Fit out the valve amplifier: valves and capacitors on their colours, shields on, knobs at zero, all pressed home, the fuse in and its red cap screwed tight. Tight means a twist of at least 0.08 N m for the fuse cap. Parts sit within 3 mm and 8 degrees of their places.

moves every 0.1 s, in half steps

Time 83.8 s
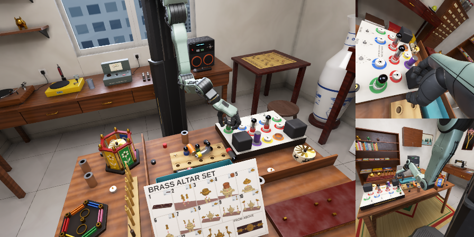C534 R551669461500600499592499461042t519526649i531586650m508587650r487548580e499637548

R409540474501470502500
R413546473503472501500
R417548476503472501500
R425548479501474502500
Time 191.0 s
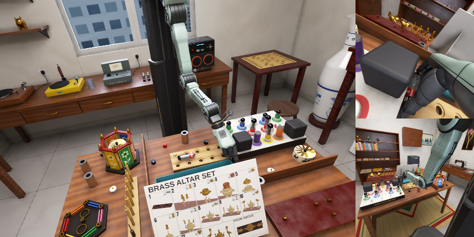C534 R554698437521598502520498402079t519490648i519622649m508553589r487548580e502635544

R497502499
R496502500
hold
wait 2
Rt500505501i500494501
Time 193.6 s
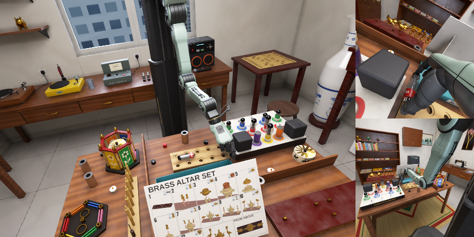C534 R550690437521598502520498402068t520496649i519612650m508554576r487551568e501636545

R482502505499470503500
R478502505498466501500
R480502504499466503500
R480502504499466503500
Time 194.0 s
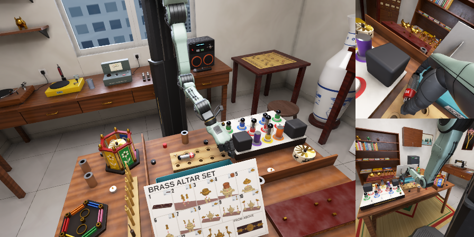C534 R546690438518598505543497410068t520496649i519612650m508554576r487551568e499635543

R480504506499466503500
R480504506501466502500
R481502503501466502500
R482504505500466500500
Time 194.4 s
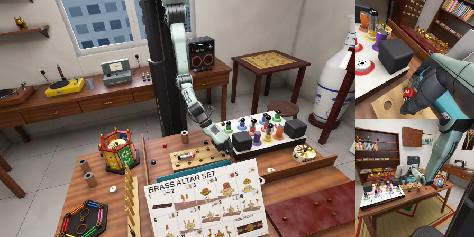C534 R542690440514599509565497424068t520496649i519612650m508554576r487551568e497634538

R482506505502466499500
R484508504503466501500
R484510504503468501500
R484512504503468501500
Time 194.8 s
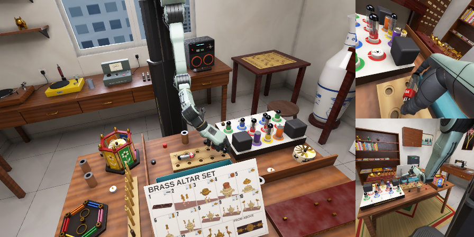C534 R537690442511599513583498444068t520496649i519612650m508554576r487551568e495631532

R484512504503466501500
R484510504502466499500
R484512504502466499500
R486514503503466501500
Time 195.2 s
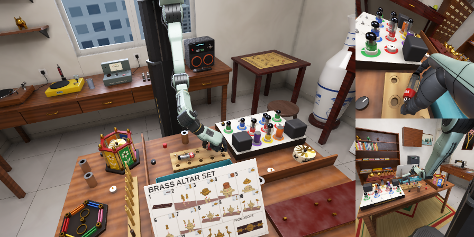C534 R532692444508598516595498468068t520496649i519612650m508554576r487551568e494626523

R484512504504466500500
R481510503504468498500
R480510501504470498500
R487516500504480498500
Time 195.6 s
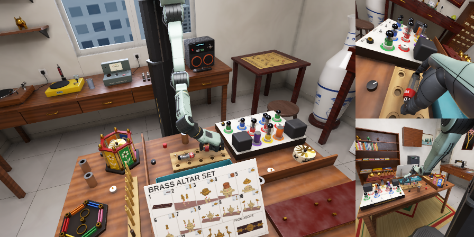C534 R529694446504598520600497492068t520496649i519612650m508554576r487551568e494619513

R494520497
R498520496
R500516496
hold
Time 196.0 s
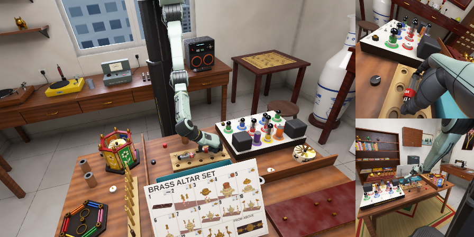C534 R528697446504598521600497495068t520496649i519612650m508554576r487551568e493617510

hold
hold
hold
R500506496t500508501i501493501r500501500
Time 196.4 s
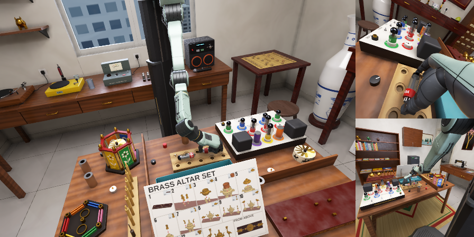C534 R528697446504598521600497495068t520496649i519612650m508554576r487551568e493617510

Rt500503500i500497500r500501500
Rt500499500i500501500r500499500
Rr500499500
R503502496t500499500i500501500
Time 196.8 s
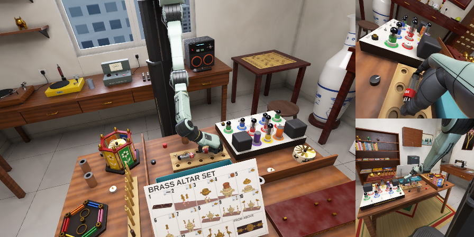C534 R528697446504598521600497495070t520495649i519614650m508554576r487551568e494617510

R501498497
R501486497t500497500i500503500
R500472496t500495499i500507499m500499504r500499503
R500454496m500500507r500499506
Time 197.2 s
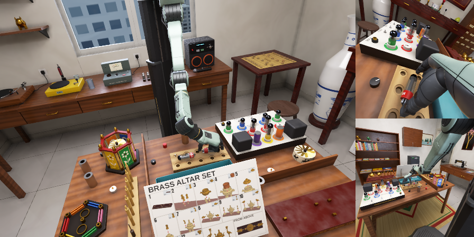C534 R528693446504598521600497495075t520491649i519618650m508554577r487550568e494618512

R501446497t500498500m500500507r500497508
R501466497i500502500m500500507r500499507
R501492497m500499506r500499506
Rm500499505
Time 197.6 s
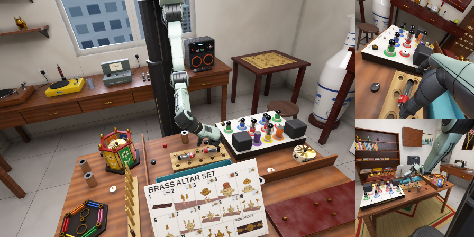C534 R528685446504598520600497495080t520489648i519623649m508553586r487548577e493620514

hold
Rm500500502
hold
R503504496
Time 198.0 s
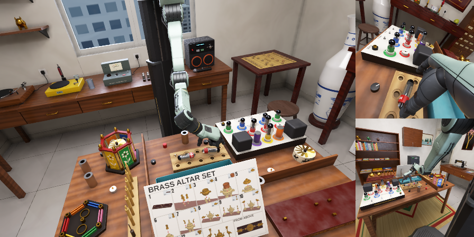C534 R528685446504598521600497495079t520490648i519622649m508552589r487548579e493620514

hold
R502506495
hold
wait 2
Ri501500500m500500501
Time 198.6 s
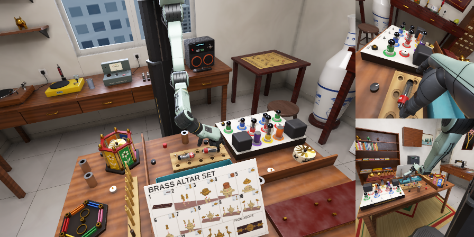C534 R528685446504598521600497495079t520490648i519622649m508552590r487548579e494620514

Rt500499500i504501500m499501514
Rt500498500i507503500m498511537
Rt500498499i508505499m499544555
Ri508505499m501571545
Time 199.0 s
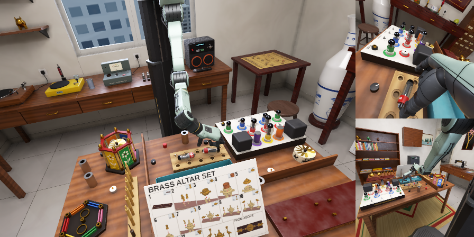C534 R528685446504598521600497495092t520488648i527623650m506575639r487548579e494620514

Rm502555522
Rt500499500m502533503
Rm501512499
Rm500507500
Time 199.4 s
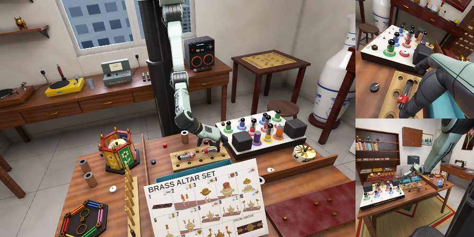C534 R528685446504598521600497495115t520487647i531625649m508624650r487548579e494620514

hold
R501504497500502500500t500502500i500498500m500496500
R501504497499506503500t500505501i500495501m500492500
R503504496498510508500t500508501i500492500m500489500
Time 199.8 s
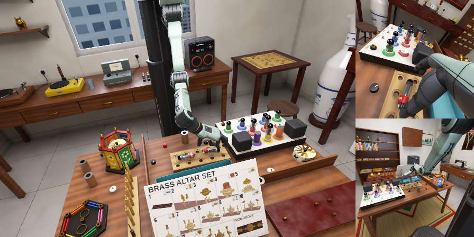C534 R528685446503598520600499492111t520490648i531622650m508620650r487548579e494621515

R505504497498518513500t500510501i500490500m500489500
R506504499495526516500t500511500i500490500m500489500
R506504499493530517500t500511500i500490500m500489500
R506504499493530517500t500511500i500490500m500489500
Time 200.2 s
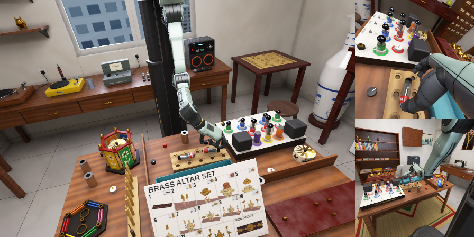C534 R529685446495599516595510472085t520504649i531608650m508606650r487548579e495626523

R506506499491530518500t500511500i500489500m500489500
R506506499491532518500t500511500i500489500m500489500
R508506498491532518500t500510500i500489500m500489500
R508504498489530517500t500510500i500489500m500490500
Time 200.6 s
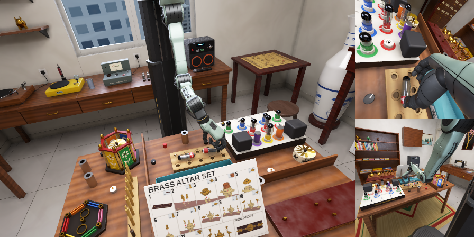C534 R530685446485598512583520449058t520516649i531595650m508592650r487548579e498631532

R506504499488530515500t500509500i500495500m500495500
R506506499488530515500t500502500i500495500m500497500
R506506499486530516500t500502500i500496500
R506506499486530516500t500499500i500499500m500499500
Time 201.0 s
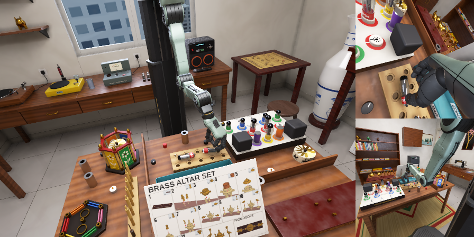C534 R531685446475597507566522428047t520522649i531588650m508588650r487548579e501634540

R506506499486530516500t500504500i500499500m500498500
R506504499485530515500t500501500i500499500m500499500
R506506499483530516500t500502500i500499500
R505506497483528516500t500506499i500496499m500498499r500501499
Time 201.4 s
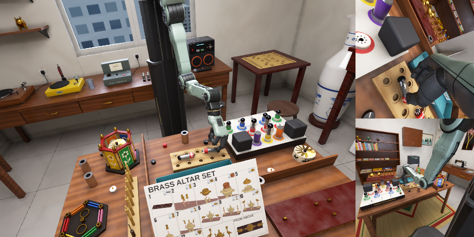C534 R532686446465594503544519412044t520524649i531587650m508586650r487548579e503636546

R504504498482528514500t500502500i500499500m500501500r500500501
R502506499481528512500i500501500r500500501
R503506501481528512500i500502501
R504506498480528513500
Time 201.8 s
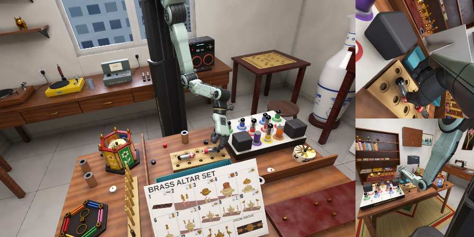C534 R533686446456590498522509403043t520526649i531587650m508587650r487548580e506636549

R501506497480528513500
R501504497479528511500
R499504498479526511500
R500504500481522510500
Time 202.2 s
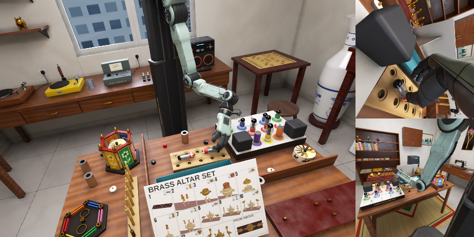C534 R534686446447585494501494400043t520526649i531587650m508587650r487548580e509636550

R502504499486516507500
R504504498491510505500
hold
hold
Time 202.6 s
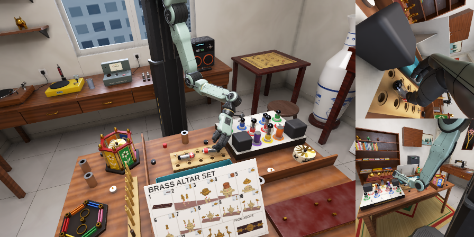C534 R534686446444583492495487401043t520526649i531587650m508587650r487548580e511635549

hold
hold
hold
hold
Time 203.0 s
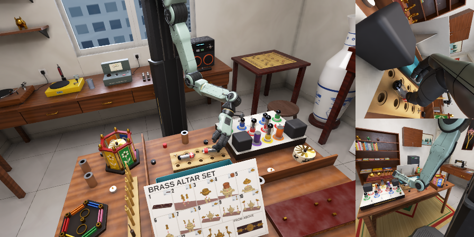C534 R534686446444583493495488401043t520526649i531587650m508587650r487548580e511635549

R496504500
hold
R497502499
hold
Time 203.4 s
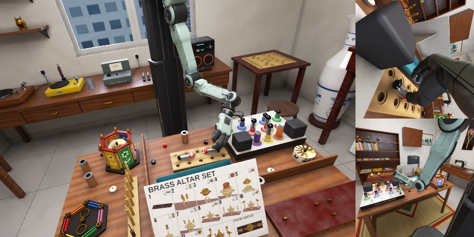C534 R534686446444583492495488401043t520526649i531587650m508587650r487548580e511635549

hold
R499514503i500499500
R500528504
R499546503
